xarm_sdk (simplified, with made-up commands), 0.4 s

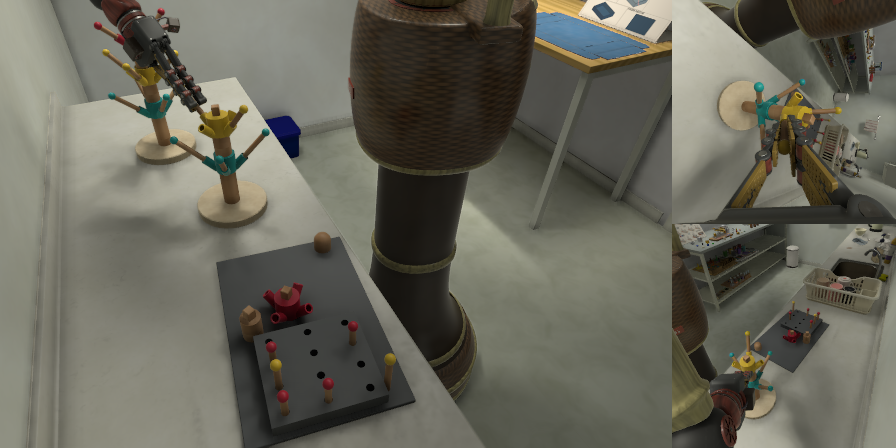R 557 44 255, -52 52 -68, -48 48 74, 10. Base. Camera 385 1003 697, -11 -75 -65, -99 15 -1
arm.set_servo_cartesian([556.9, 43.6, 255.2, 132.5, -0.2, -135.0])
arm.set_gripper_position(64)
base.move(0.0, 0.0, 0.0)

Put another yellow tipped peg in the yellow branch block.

arm.set_servo_cartesian([554.7, 45.1, 250.5, 147.1, 37.6, -91.1])
arm.set_gripper_position(37)
base.move(0.0, 0.1, 0.0)
